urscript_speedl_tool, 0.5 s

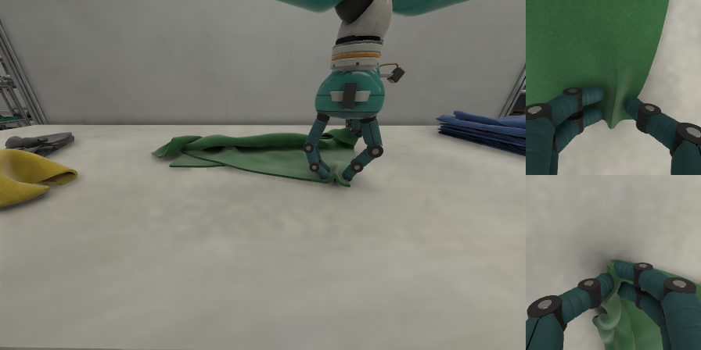R 214 93 447, 1 100 -8, 0 -8 -100, 0, tips 0 -7 142, 12 8 145, -12 10 145. L 123 126 290, 1 100 -1, 93 -1 -36, 19, tips 0 19 144, 12 -17 145, -12 -18 145. Base. Head 0 25. Camera 944, 0 42 91, 100 0 0

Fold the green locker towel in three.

speedl(in_tool([0.000, 0.000, 0.000, 0.00, 0.00, 0.00]), a=5) # right
rq_move(255) # right
set_thumb([0.000, 0.000, 0.000]) # right
set_index([0.000, 0.000, 0.000]) # right
set_middle([0.000, 0.000, 0.000]) # right
speedl(in_tool([-0.001, 0.000, -0.001, 0.00, 0.00, 0.00]), a=5) # left
rq_move(205) # left
set_thumb([0.000, -0.008, -0.002]) # left
set_index([0.000, 0.005, -0.001]) # left
set_middle([0.000, 0.005, -0.001]) # left
set_base([0.000, 0.000, 0.000])
set_head([0.00, 0.00])
